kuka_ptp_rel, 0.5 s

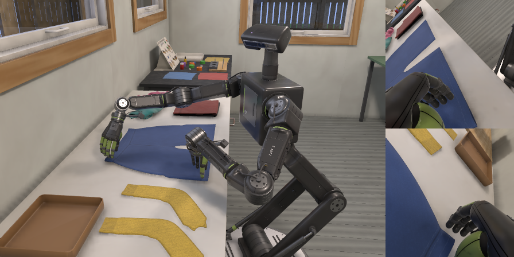R joints 76 13 -56 29 87 -66 -70, 690 -137 841, 17 -5 -98, 30 95 0, 52, tips 15 13 124, 21 80 125, 4 80 126, -12 81 122, -27 83 109. L joints 44 45 -50 121 92 -82 -45, 323 104 837, -1 -1 -100, 30 95 -1, 51, tips 15 -14 124, 21 -80 125, 4 -80 125, -12 -81 122, -28 -83 109. Torso joints 350. Base. Camera 588 1320 1534, -17 -91 -38, -98 18 0

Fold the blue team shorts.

R: PTP_REL {A1 -1.09, A2 -0.28, A3 0.65, A4 -1.15, A5 0.28, A6 1.00, A7 -1.72}
R: GRIP(52.5)
L: PTP_REL {A1 -1.24, A2 -0.34, A3 -0.81, A4 -0.63, A5 -1.47, A6 0.99, A7 -0.97}
L: GRIP(51.5)
